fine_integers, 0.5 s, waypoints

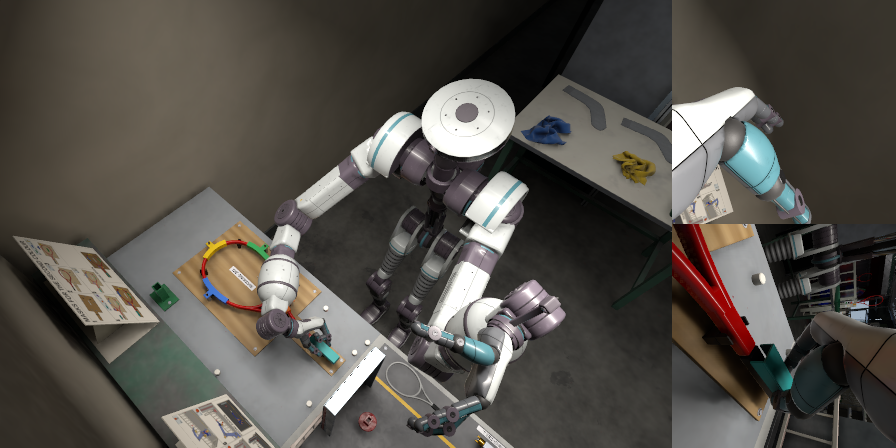R 580 6 65, 4 67 -74, -100 1 -5, 14, tips 21 33 153, 23 80 155, 9 56 79. L 714 324 905, 69 -71 16, -71 -63 31, 119, tips 21 14 152, 30 -130 154, 6 -130 154. Base. Camera 961 322 1596, -44 -35 -83, -68 73 5
57954,627,6487,-17905,17672,6348,1425,2132,3339,15335,2316,8022,15468,879,5587,7856,71382,32368,90505,15931,-3894,16340,11900,2140,1354,15193,2993,-12959,15360,579,-13010,15448,0,0,0

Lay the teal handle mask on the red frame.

57945,580,5388,-18016,17925,6085,0,2285,4758,14966,2525,6675,15138,876,5501,7852,71373,32367,90516,15991,-3902,16303,11900,2133,1348,15195,2993,-12954,15362,579,-13005,15450,4,16,11
